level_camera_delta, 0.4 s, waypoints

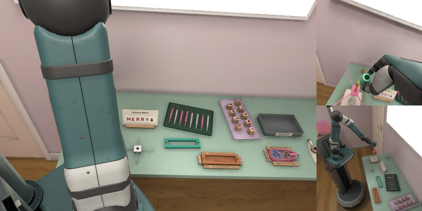R -220 572 620, -38 92 9, 22 0 97, 13, tips 14 26 124, 15 63 125, 7 45 63. Base. Camera 872, 4 72 69, 100 -6 0

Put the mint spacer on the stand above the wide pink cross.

R487505505499497500487t501514497i502487496m500500500 B500500500
